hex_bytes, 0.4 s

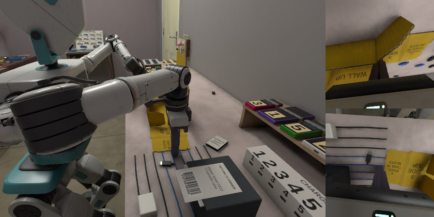R 37 388 441, 0 100 0, -10 0 100, 0. L 4 385 854, 62 78 6, -9 0 100, 2. Camera 405, -1 46 89, 100 1 0

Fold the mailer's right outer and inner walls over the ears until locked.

7F78B486C800800800FF37FF7FB805800800800FFF
